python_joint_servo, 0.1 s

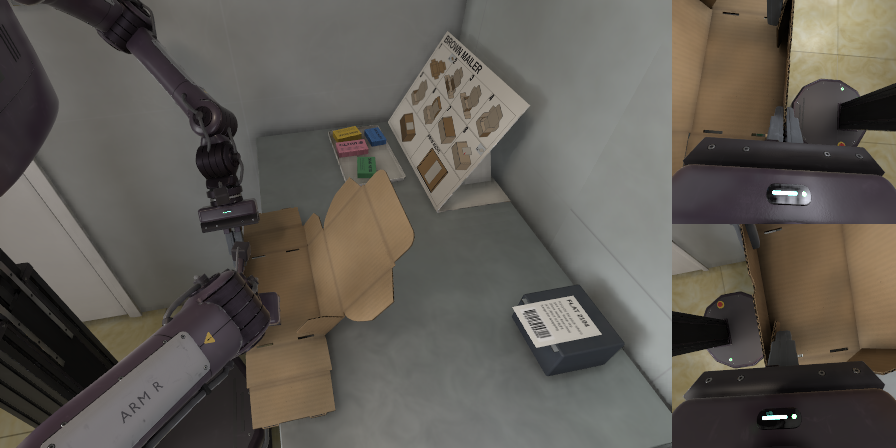R joints 29 47 -72 104 -45 -24 34, 329 -70 842, 3 42 -90, 100 -8 0, 0. L joints 20 53 -69 105 -36 -13 19, 304 80 835, 3 -57 -82, -100 -1 -4, 3. Torso joints 871. Base. Camera 417 -467 1456, 12 70 -71, 98 -19 -2
right.servo_j([0.502, 0.825, -1.265, 1.823, -0.793, -0.423, 0.594])
right.gripper.move(0.000)
left.servo_j([0.341, 0.924, -1.198, 1.830, -0.634, -0.228, 0.337])
left.gripper.move(0.003)
torso.move(0.871)
base.move(0.000, 0.000, 0.000)

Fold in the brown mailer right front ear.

right.servo_j([0.514, 0.857, -1.248, 1.807, -0.808, -0.375, 0.577])
left.servo_j([0.342, 0.919, -1.198, 1.821, -0.637, -0.221, 0.342])
left.gripper.move(0.000)
